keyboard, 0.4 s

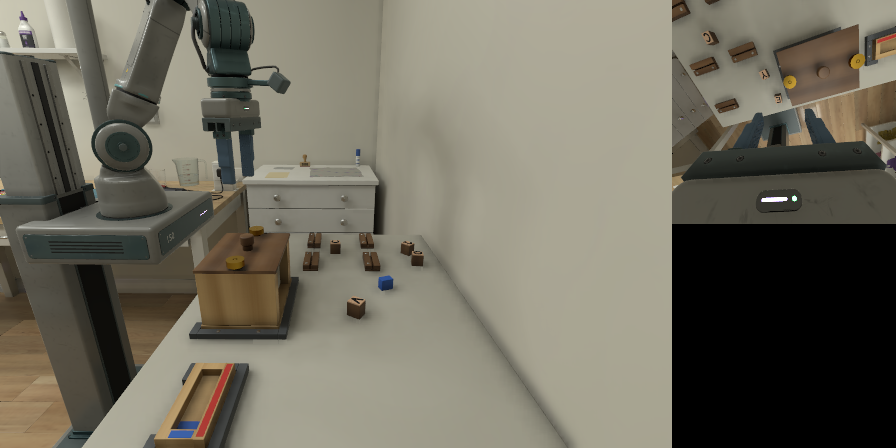R -169 103 570, 0 100 1, -21 1 -98, 59. Base. Camera 316, 0 32 95, 100 -1 0

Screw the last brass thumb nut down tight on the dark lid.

> a8 r11 w6 q2
